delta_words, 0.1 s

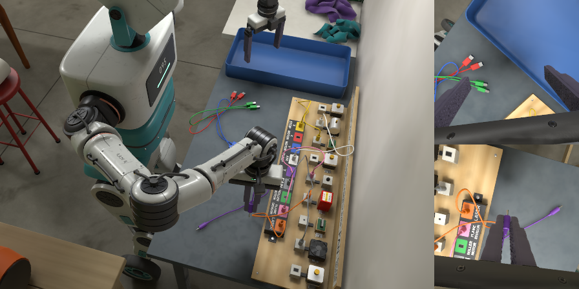R 99 974 516, -2 99 -10, -99 0 17, 11. L 171 947 1139, 0 100 0, 82 0 57, 128. Base. Camera 1124, 0 80 60, 100 -1 0

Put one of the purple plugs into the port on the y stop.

R right 52 up 9 away 4 tipaway 18 cw 11 tipright 5 close 11 L right 1 B500500500
